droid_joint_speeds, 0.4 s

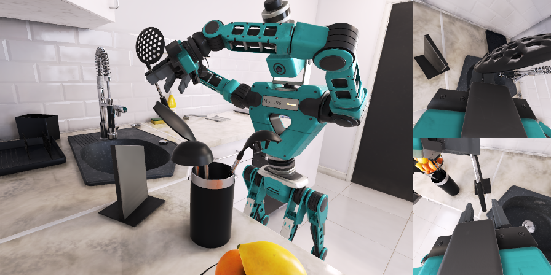R joints 144 65 -112 122 -82 58 -147, 454 -190 1219, 67 36 -64, 47 -88 0, 44. L joints 124 8 -101 75 -86 44 -108, 572 -126 1256, 64 -54 -55, -29 -83 48, 8. Torso joints 203. Camera 897 473 1279, -64 -71 -28, -75 66 3

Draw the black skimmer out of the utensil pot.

[0.00, 0.00, 0.00, 0.00, 0.00, 0.00, 0.00, 0.54, -0.05, -0.02, 0.03, -0.05, 0.05, -0.01, -0.04, 1.00, 0.000]
